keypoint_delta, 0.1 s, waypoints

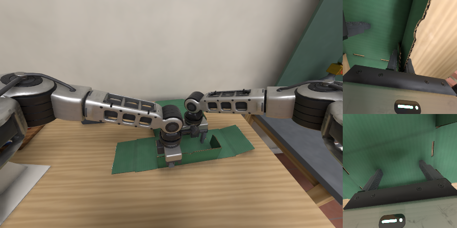R 82 454 375, 0 100 0, 99 0 16, 100. L -2 436 268, 0 100 1, 18 1 -98, 15. Base. Camera 469, 0 62 78, 100 0 0

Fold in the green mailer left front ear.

R501520501498499497498501500 L500496502504501469494501528 B501500500
